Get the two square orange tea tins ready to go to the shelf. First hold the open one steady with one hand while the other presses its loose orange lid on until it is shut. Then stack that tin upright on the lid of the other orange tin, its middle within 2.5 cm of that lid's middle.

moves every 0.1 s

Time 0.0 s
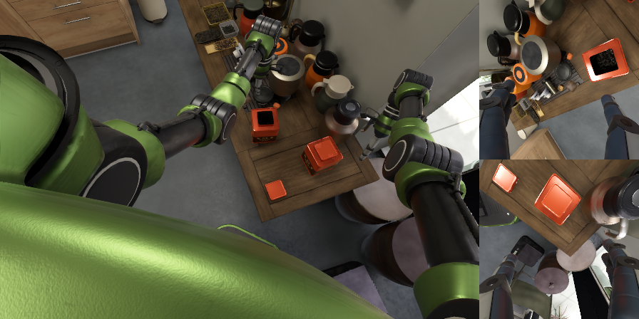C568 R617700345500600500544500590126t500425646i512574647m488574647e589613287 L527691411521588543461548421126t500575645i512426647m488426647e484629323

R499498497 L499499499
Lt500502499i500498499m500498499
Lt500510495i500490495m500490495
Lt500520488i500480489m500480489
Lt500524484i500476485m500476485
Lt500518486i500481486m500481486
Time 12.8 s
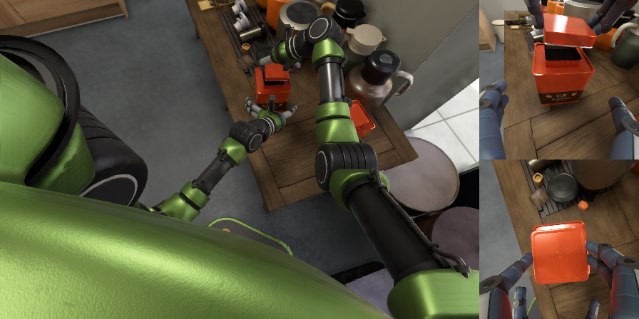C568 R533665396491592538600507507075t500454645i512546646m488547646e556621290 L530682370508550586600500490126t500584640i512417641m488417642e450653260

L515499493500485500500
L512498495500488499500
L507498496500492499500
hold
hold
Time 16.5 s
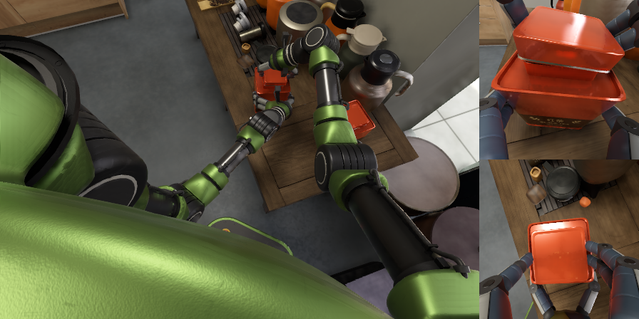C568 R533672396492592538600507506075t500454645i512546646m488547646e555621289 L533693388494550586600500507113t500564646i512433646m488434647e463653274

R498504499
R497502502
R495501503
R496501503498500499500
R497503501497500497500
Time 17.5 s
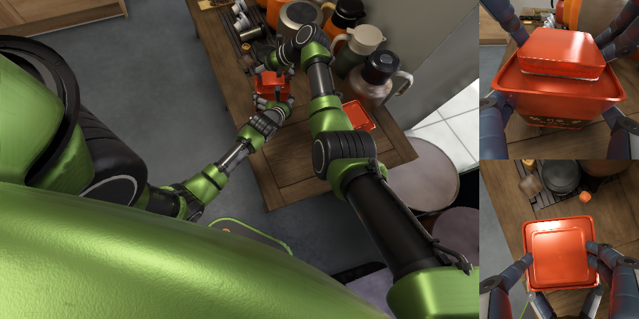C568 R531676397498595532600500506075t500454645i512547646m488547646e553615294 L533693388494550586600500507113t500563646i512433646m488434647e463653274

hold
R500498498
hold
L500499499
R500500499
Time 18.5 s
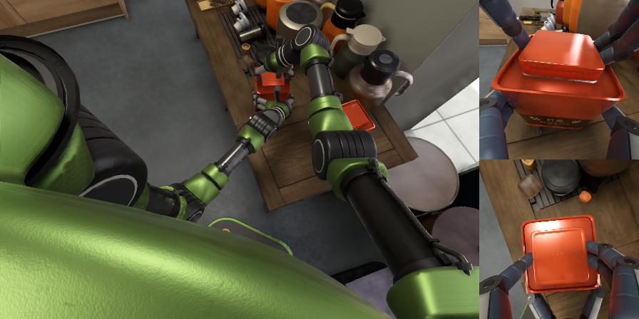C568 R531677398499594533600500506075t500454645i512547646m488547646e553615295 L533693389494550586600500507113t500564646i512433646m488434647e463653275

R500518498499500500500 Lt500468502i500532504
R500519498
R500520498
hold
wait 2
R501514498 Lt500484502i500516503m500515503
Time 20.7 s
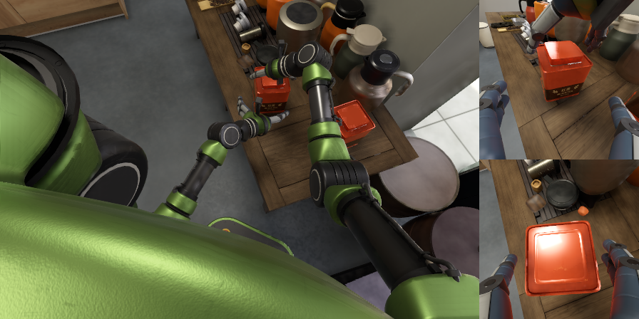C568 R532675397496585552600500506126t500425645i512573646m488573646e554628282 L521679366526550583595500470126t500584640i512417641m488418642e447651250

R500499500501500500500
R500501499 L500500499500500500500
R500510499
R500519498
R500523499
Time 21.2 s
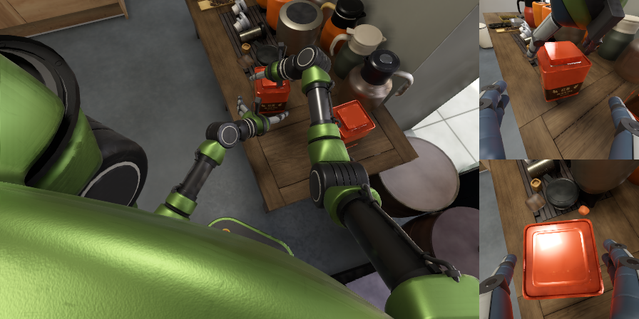C568 R532679397496585553600500506126t500425645i512574646m488574646e554629282 L521679366526550583595500469126t500584640i512417641m488418642e447651250

R500521499
R500513499
hold
hold
hold
Rt500506500i500494500m500494500
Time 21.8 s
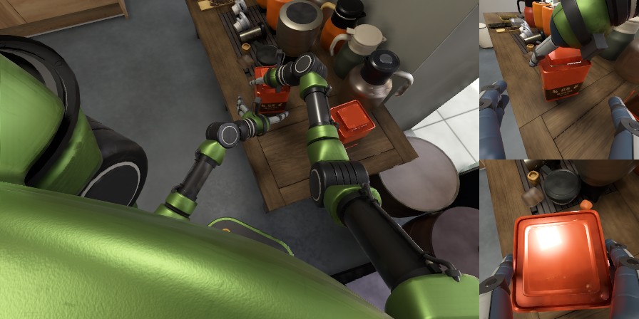C568 R532684397497585553600500506126t500425645i512574646m488574646e554628283 L521679366526550583595500469126t500584640i512417641m488418642e447651250

hold
Rt500503500i500494500m500499500
Rt500498500i500495500
Rt500508502i500495501m500493502 L500499499
Rt500523505i500486504m500481504
Rt500537504i500476504m500472504
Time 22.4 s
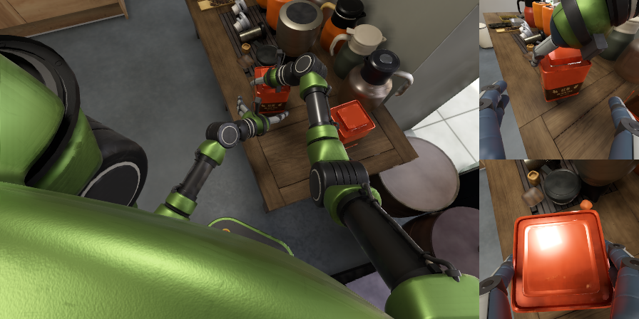C568 R531684397496585553600500506119t500431646i512567646m488568647e554628283 L521679366526550583595500469126t500584640i512417641m488418642e447651250

Rt500538503i500471504m500472504
R501494499i500470504m500472504
R502483498t500534503m500471504
R506468496501502499500i500469503
R514454491501505500500
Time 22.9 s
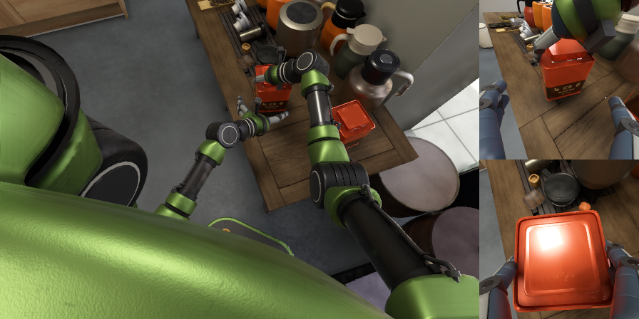C568 R532679396497585553600501505115t500435646i512567647m488567646e554629281 L521679366526550582595500469126t500584640i512417641m488418642e447651250

R522448484500508500500
R529447480500510500500
R533448478500511500500
R535449477500512500500
R536452476500513500500
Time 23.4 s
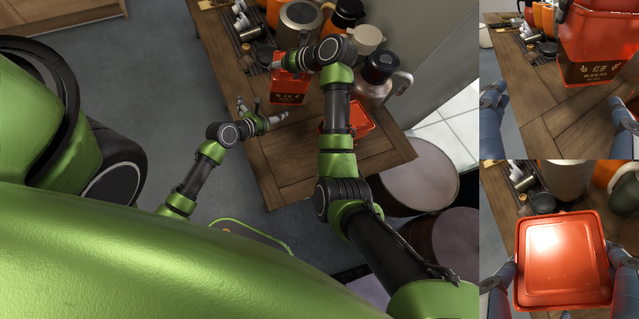C568 R545657388504585553600501490115t500435646i512567647m488567646e557635274 L521679366526550582595500469126t500584640i512417641m488418642e447651250

R538455475500514500500
R542461472500515500500
R546467470500516500500
R549477468500517500500
R552484467500518499500
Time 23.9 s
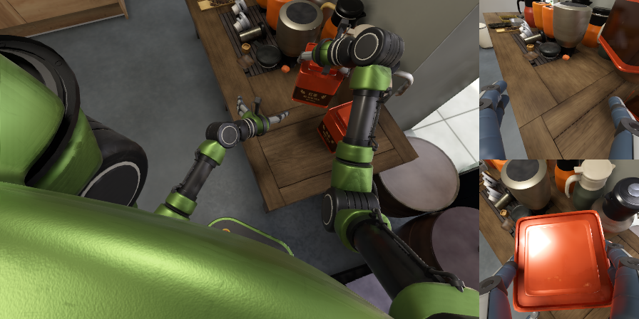C568 R565640376517585551594501467115t500435646i512567647m488567646e562639269 L521679366526550583595500469126t500584640i512417641m488418642e447651250

R553491466499519499500
R553495466499519500500
R551498467500518500500
R546500470500517500500
R538503475500514499500
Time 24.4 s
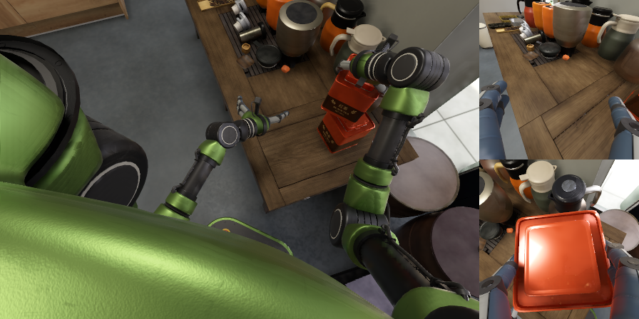C568 R588639361530585544581501442115t500435646i512567647m488567646e567643260 L521679366526550583595500469126t500584640i512417641m488418642e447651250

R528507481500510499500
R517508488500506499500
R507505494500503500500
R502501497
hold
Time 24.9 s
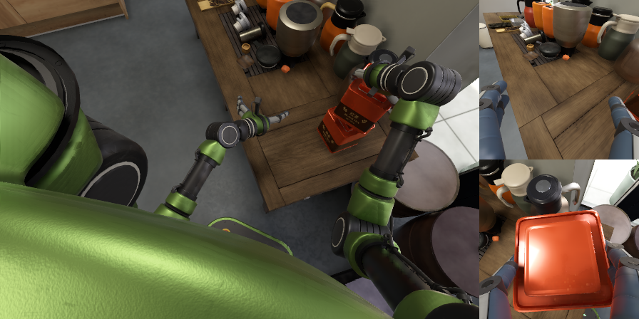C568 R596642356534585540575501434115t500435646i512567647m488567646e568645255 L521679366526550583595500469126t500584640i512417641m488418642e447651250

hold
hold
R499506500
R499513500
R498517499500501499500
R498514499
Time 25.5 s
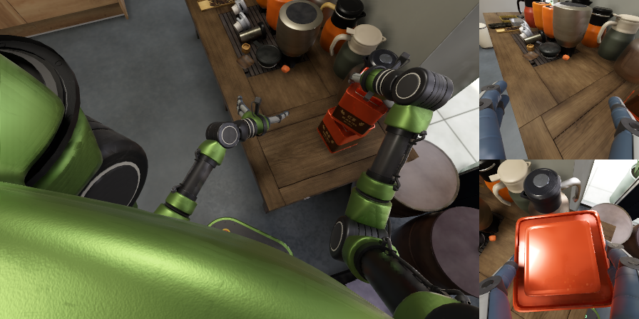C568 R596647356535585540575500434115t500435646i512567647m488567646e567646253 L521679366526550583595500469126t500584640i512417641m488418642e447651250

R499508499
R500502499500500500500
Rt500532503m500470504
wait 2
R499502499t500524503i500476503m500477504
Rt500508502i500492502m500492502
Rt500499500i500501500m500501500
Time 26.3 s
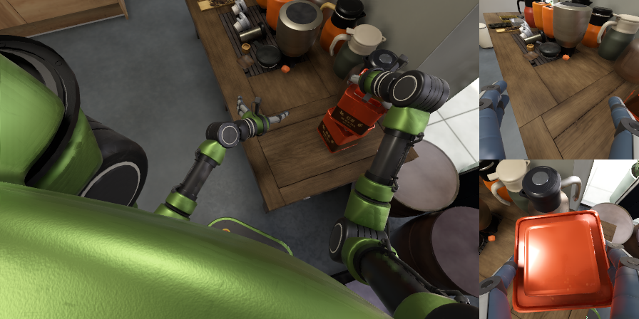C568 R596648356535585540575501433118t500433646i512568647m488569646e567646253 L521679366526550583595500469126t500584640i512417641m488418642e447651251

Rt500498500i500502500m500502500
Rt500498501i500503501m500503501
Rt500497501i500503501m500503501
Rt500494500i500504500m500502501
Rt500494500
R500498500
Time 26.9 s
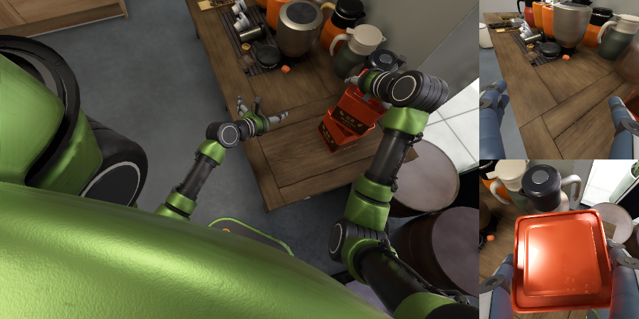C568 R596648356535585540575500434126t500425646i512574647m488576646e567646252 L521679366526550583595500469126t500584640i512417641m488418642e447651250

R500487499t500499500m500497502
R499473499t500502500
R496459496
R494453493m500499500
R492455491
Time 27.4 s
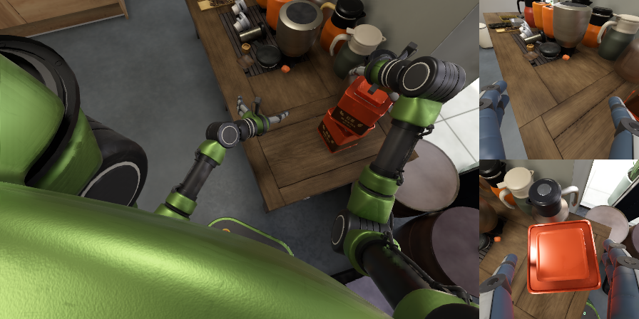C568 R595636355535585540575500434126t500425646i512574647m488574647e568644258 L521679366526550583595500469126t500584640i512417641m488418642e447651250

R492462490
R495476493
hold
R499497499
hold
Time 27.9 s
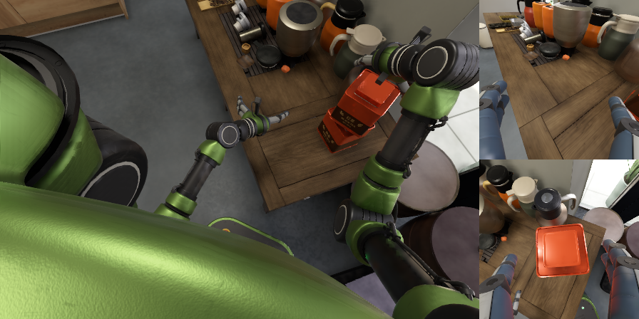C568 R593626353535585540575500433126t500425646i512574647m488573647e569642262 L521679366526550583595500469126t500584640i512417641m488418642e447651250

hold
hold
hold
hold
hold
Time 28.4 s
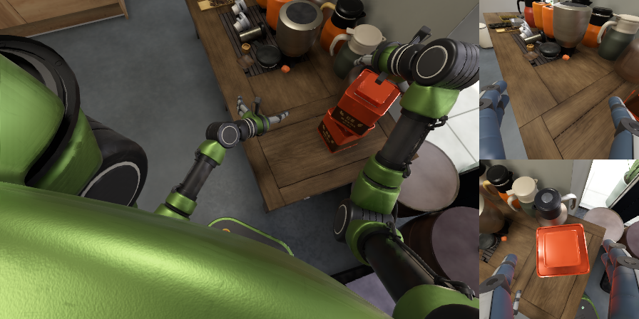C568 R593626353535585540575500433126t500425646i512574647m488573647e569641262 L521679366526550583595500469126t500584640i512417641m488418642e447651250

hold
hold
hold
hold
hold
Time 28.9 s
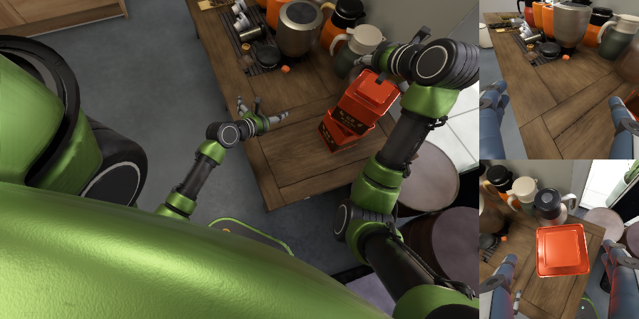C568 R593626353535585540575500433126t500425646i512574647m488573647e569641262 L521679366526550583595500469126t500584640i512417641m488418642e447651250

done
